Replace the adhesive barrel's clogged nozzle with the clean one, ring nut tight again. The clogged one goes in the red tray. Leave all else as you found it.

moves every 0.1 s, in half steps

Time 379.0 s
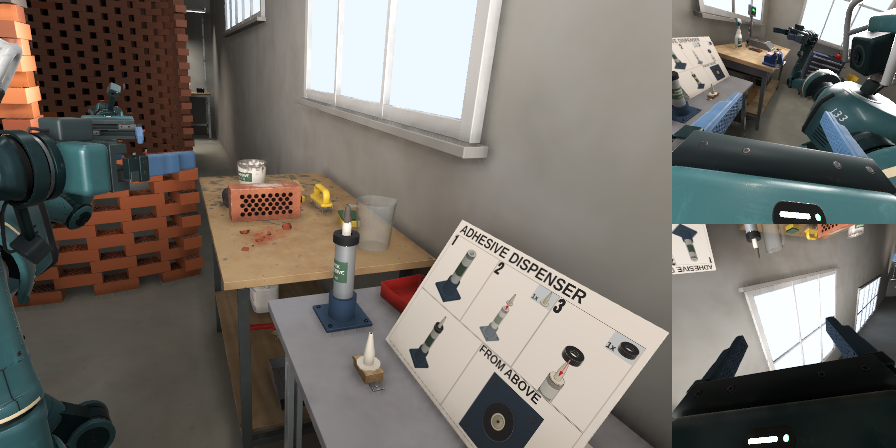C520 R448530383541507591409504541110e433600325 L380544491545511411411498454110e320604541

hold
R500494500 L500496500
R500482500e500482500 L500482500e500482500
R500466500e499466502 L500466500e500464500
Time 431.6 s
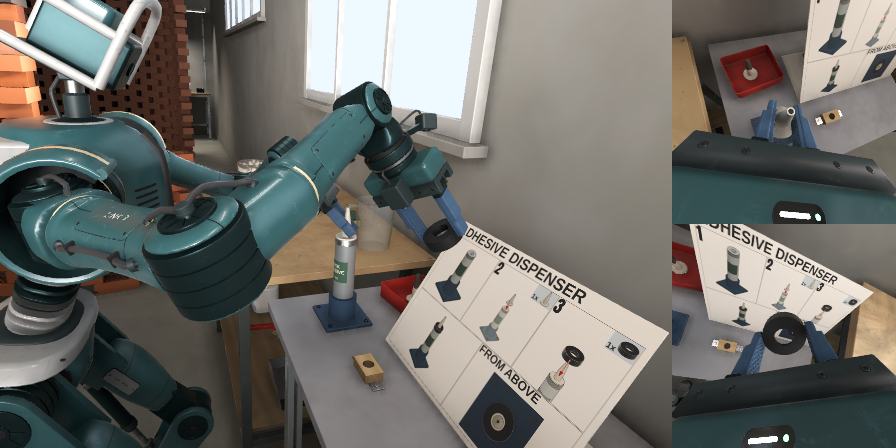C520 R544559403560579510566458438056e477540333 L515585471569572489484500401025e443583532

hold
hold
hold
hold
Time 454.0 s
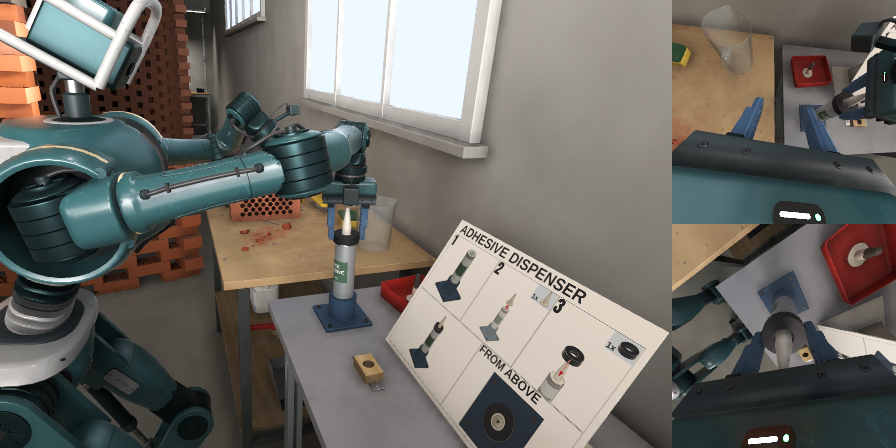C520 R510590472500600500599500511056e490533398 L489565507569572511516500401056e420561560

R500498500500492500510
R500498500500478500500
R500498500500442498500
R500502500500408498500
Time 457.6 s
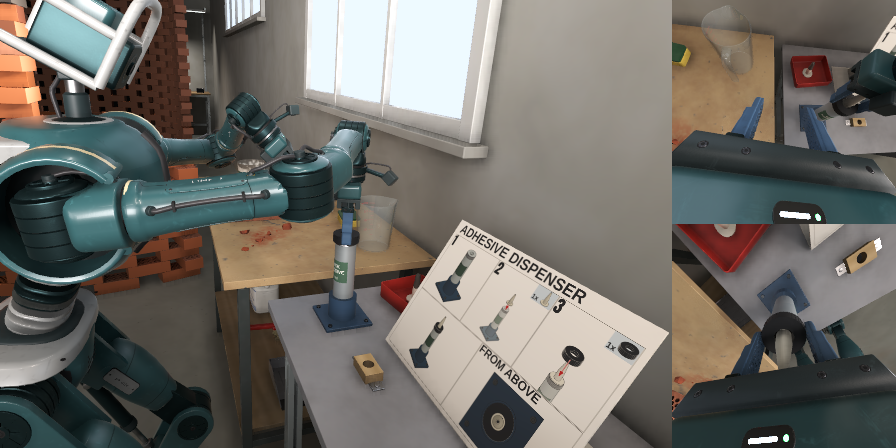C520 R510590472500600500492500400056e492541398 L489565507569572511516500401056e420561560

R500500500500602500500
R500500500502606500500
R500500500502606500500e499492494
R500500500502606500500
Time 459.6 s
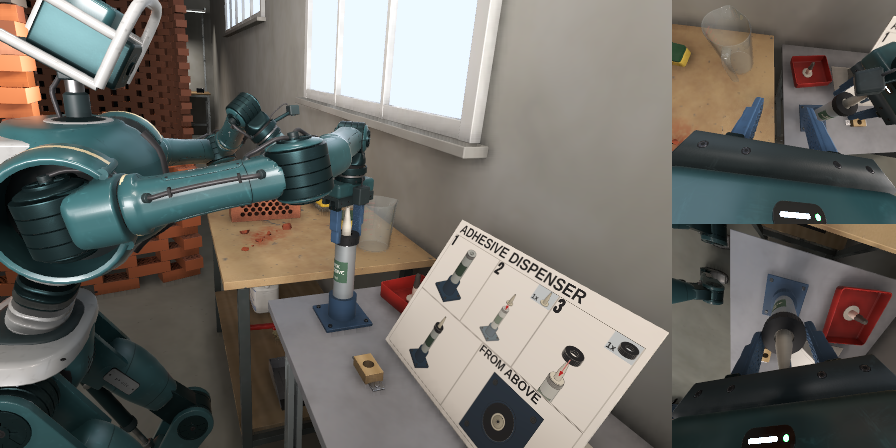C520 R509590472500600500570501571056e491535399 L489565507569572511516500401056e420560560

R500498498500518498500
R500498498500506498500
hold
hold
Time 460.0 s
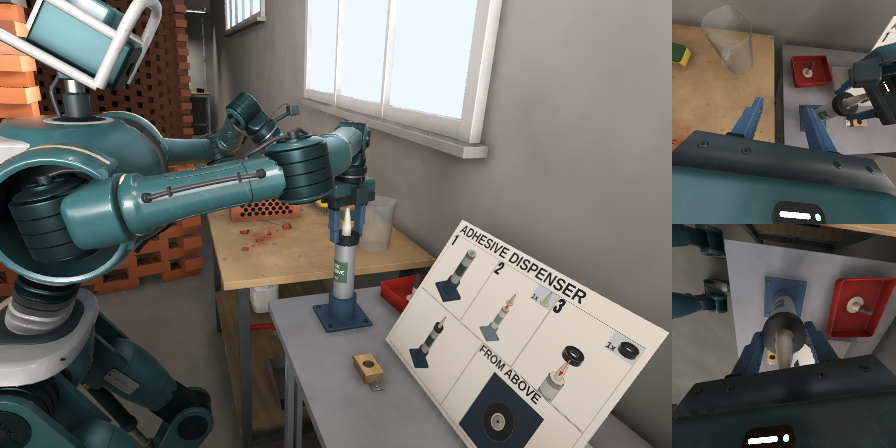C520 R509590472500600500576500565056e491535398 L489565507569572511516500401056e420560560

R500498500500512500500
R500498500500522500500
R500498498500526500500
R500498498500526500500
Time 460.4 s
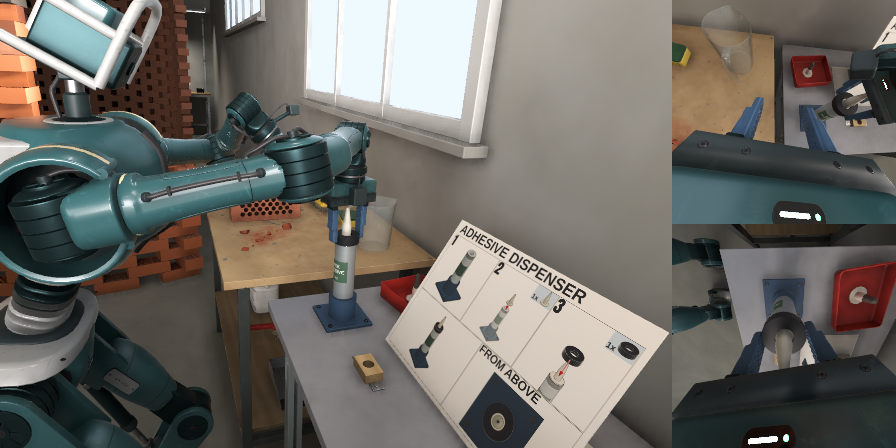C520 R509590472500600500585500553056e491535398 L489565507569572511516500401056e420560560

R500498498500528500500
R500498498500528500500
R500498500500522500500
R500500500500492500500
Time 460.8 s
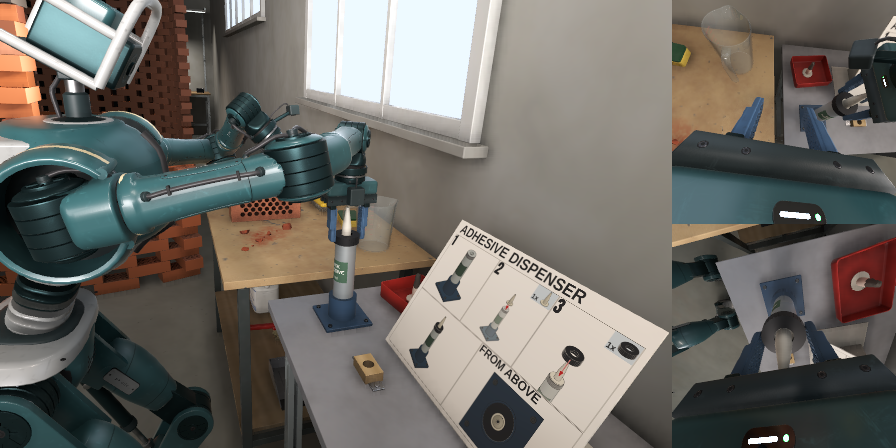C520 R510590472500600500592500540056e491534398 L489565507569572511516500401056e420560560

R500500500500486500500
hold
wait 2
R500500500500498500514
hold
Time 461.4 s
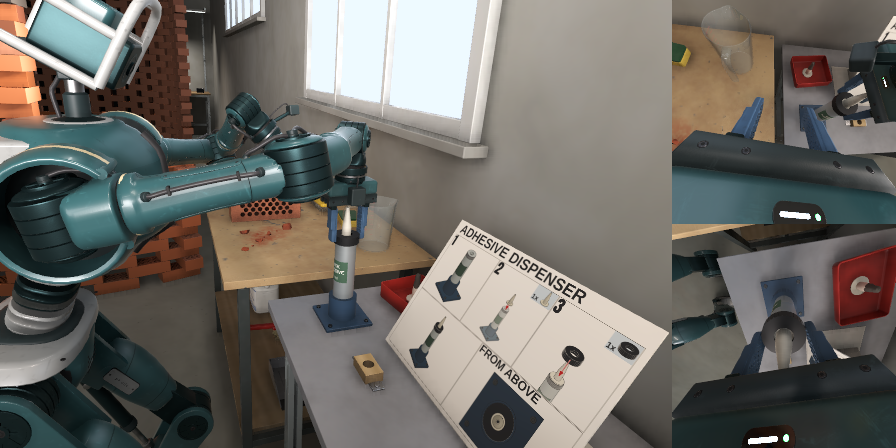C520 R510590472500600500589500545059e491535398 L489565507569572511516500401056e420560560

hold
hold
R498488500500500500508
R498458500
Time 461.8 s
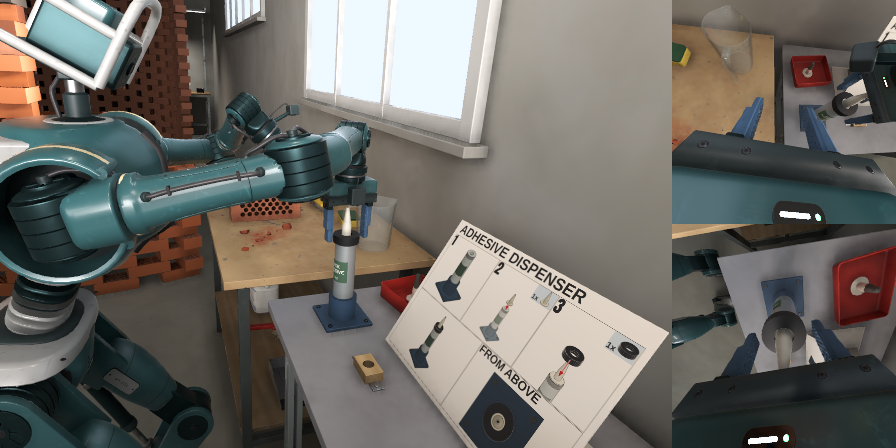C520 R509589472500600500589500545078e490534398 L489565507569572511516500401056e420560560

R500430502502500498510
R502412502508498494500
R502410500513500487503
R501420496519500480500
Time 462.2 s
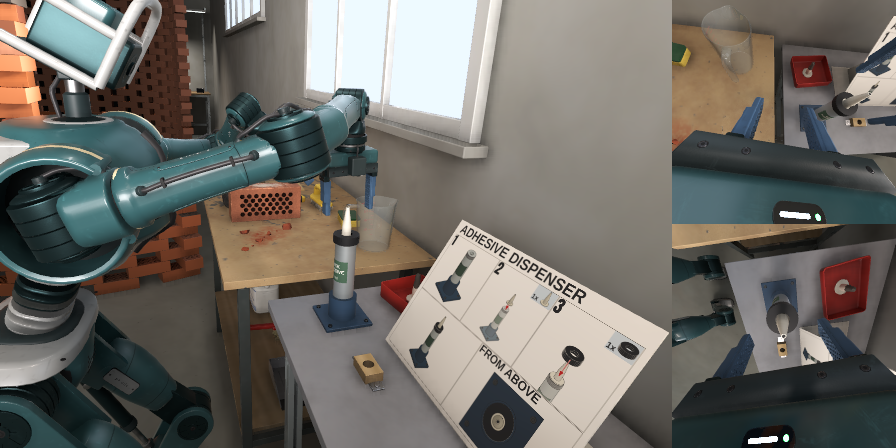C520 R510572472505600505589493545090e489526396 L489565507569572511516500401056e420560560

R499432487524500475500
R491448465527500473500
R482460445527500473500
R475472431527500473500
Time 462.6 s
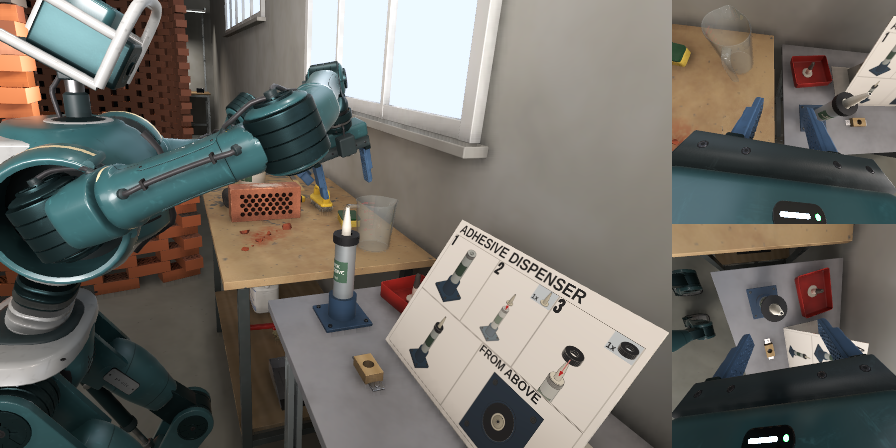C520 R508560465524594524585467541090e488520377 L489565507569572511516500401056e420561560

R472480426524500475500
R473484426524500477500
R476486433521500478500
R478490444517500481500
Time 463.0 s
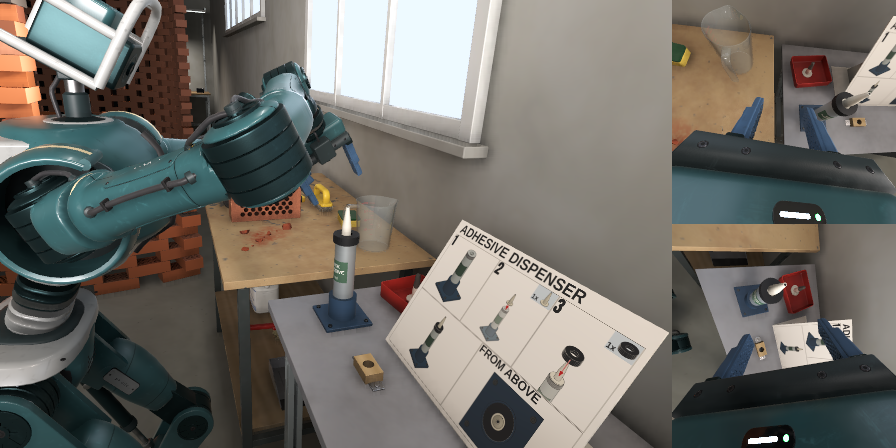C520 R503556450541582541577445533090e483522352 L489565507569572511516500401056e420561560

R484492462511500488500
R494496482505500495500
R499500496
hold
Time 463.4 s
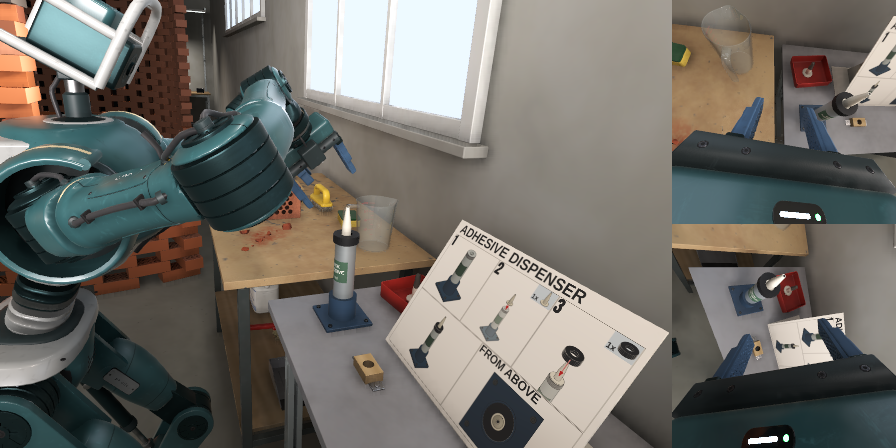C520 R500554444545577545573439530090e480524344 L489565507569572511516500401056e420560560

hold
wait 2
R502502500
hold
hold
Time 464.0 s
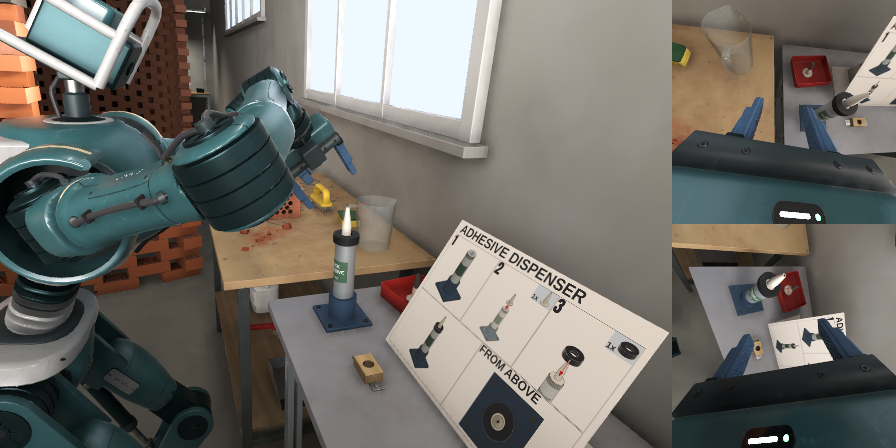C520 R501555444545577545574439530090e480525345 L489565507569572511516500401056e420560560

hold
hold
hold
hold
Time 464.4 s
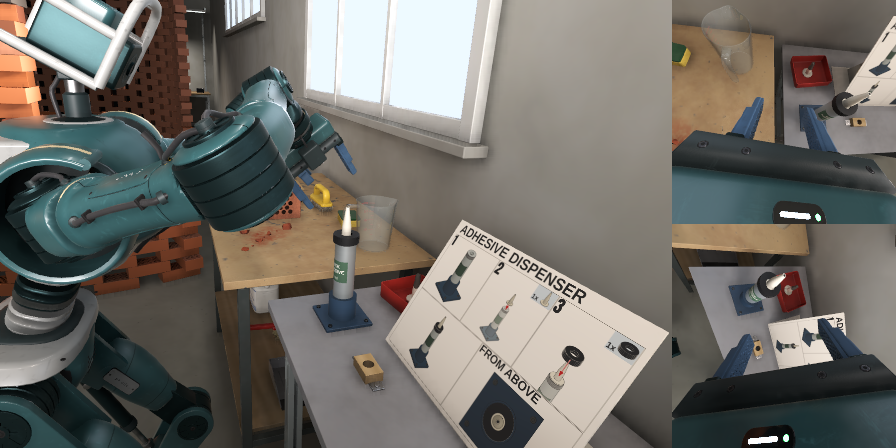C520 R501555444545577545574439530090e480525345 L489565507569572511516500401056e420560560

hold
hold
hold
hold
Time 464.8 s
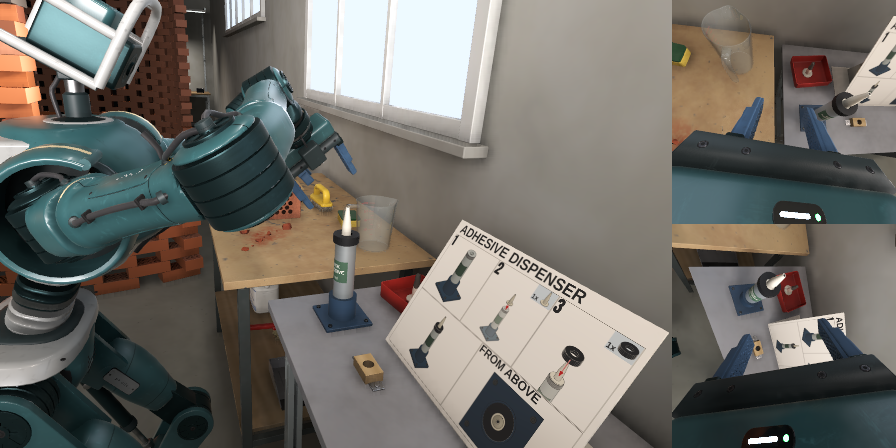C520 R501555444545577545574439530090e480525345 L489565507569572511516500401056e420560560

done
